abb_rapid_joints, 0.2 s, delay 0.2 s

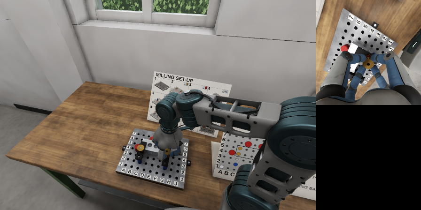R joints 19 -86 -1 118 0 63 -99, 336 224 988, 0 0 -100, -97 25 0, 26, tips 0 -23 157, 23 0 157, 0 23 157, -23 0 157. Torso joints 574. Base. Head 14 43. Camera 20 184 1552, 71 18 -68, 25 -97 0
MoveAbsJ [18.7,-85.5,-1.2,118.4,-0.1,62.8,-98.6], vmax, fine, tool0;
g_MoveTo 26.4;
Set_thumb [0.0,-22.8,157.1];
Set_index [22.7,0.0,157.0];
Set_middle [0.0,22.6,157.1];
Set_ring [-22.8,0.0,156.8];
Set_torso [574.1];
Set_base [0.0,0.0,0.0];
Set_head [14.3,43.0];

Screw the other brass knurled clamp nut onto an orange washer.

MoveAbsJ [18.7,-85.5,-0.5,119.0,-0.1,61.5,-98.7], vmax, fine, tool0;
g_MoveTo 11.5;
Set_thumb [0.0,-11.0,152.2];
Set_index [5.0,0.0,148.4];
Set_middle [0.0,5.2,148.4];
Set_ring [-6.0,0.0,149.1];
Set_base [0.0,0.1,0.0];
Set_head [14.1,43.1];
